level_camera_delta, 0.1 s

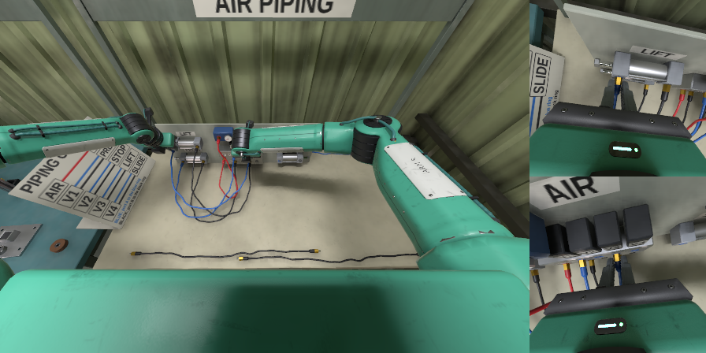R -70 577 542, 0 87 49, 100 0 0, 13. L -386 525 539, 1 87 50, 100 0 -1, 13. Base. Head 0 53. Camera 690, 0 80 60, 100 0 0

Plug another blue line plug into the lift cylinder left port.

R501500498500500500515 L500500500500500500514 B500500500
